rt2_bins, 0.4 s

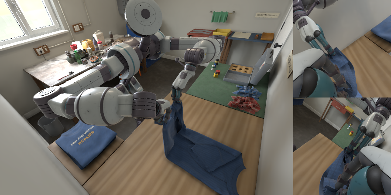R 533 -405 273, 4 8 -100, -2 100 8, 0, tips 23 53 151, 32 69 155, 6 67 153. L 524 -213 271, 4 -8 -100, -1 100 -8, 0, tips 24 -53 150, 31 -73 155, 6 -64 152. Base. Camera 779 -790 797, -50 59 -63, 80 60 -8

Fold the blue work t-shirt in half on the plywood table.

0 171 128 133 128 126 127 255 128 128 128 128 128 128 128 128 128 173 128 133 129 126 128 255 128 128 128 128 129 128 129 129 128 128 128 128
